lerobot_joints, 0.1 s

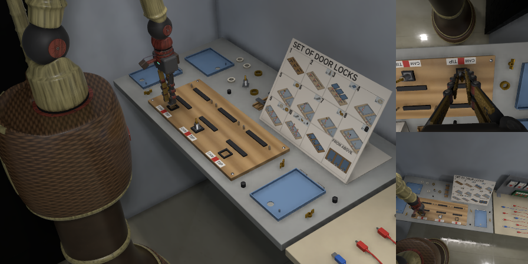R joints -26 18 44 108 1 9 11, 393 176 882, 0 0 -100, -23 97 0, 16. Torso joints 349. Base. Camera 86 -1443 1959, 19 77 -61, 95 -31 -10
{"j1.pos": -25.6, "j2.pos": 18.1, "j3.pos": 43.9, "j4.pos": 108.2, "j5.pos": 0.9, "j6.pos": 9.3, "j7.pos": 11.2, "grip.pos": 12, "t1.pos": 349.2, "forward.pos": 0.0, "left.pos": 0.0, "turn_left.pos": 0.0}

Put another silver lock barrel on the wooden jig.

{"j1.pos": -25.5, "j2.pos": 19.0, "j3.pos": 44.2, "j4.pos": 107.4, "j5.pos": 1.0, "j6.pos": 8.9, "j7.pos": 11.0, "grip.pos": 0, "t1.pos": 349.2, "forward.pos": 0.0, "left.pos": 0.0, "turn_left.pos": 0.0}
